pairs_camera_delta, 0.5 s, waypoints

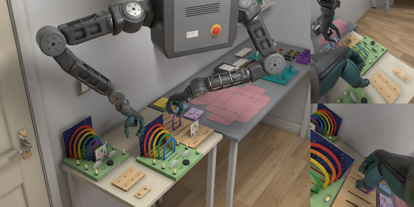R 96 48 2041, -8 82 56, -80 -39 45, 26, tips 15 26 124, 23 68 125, 7 68 125, -10 40 66. L -98 139 1805, -12 94 31, -81 9 -58, 40, tips 15 -19 124, 24 -74 125, 6 -74 125, -10 -40 66. Base. Camera 1244, -3 -86 -50

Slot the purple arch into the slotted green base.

R: position x=+18 y=-23 z=+90 rotation rx=+0.2 ry=+1.0 rz=+1.0 thumb thumb_x=+0 thumb_y=+0 thumb_z=+0 index index_x=+0 index_y=+0 index_z=+0 middle middle_x=+0 middle_y=+1 middle_z=+0 ring ring_x=+0 ring_y=-1 ring_z=+0 | L: position x=+0 y=+0 z=+0 thumb thumb_x=+0 thumb_y=+0 thumb_z=+0 index index_x=+0 index_y=+0 index_z=+0 middle middle_x=+0 middle_y=-1 middle_z=+0 ring ring_x=+0 ring_y=+0 ring_z=+0 | base forward=+0 left=+0 turn_left=+0.0
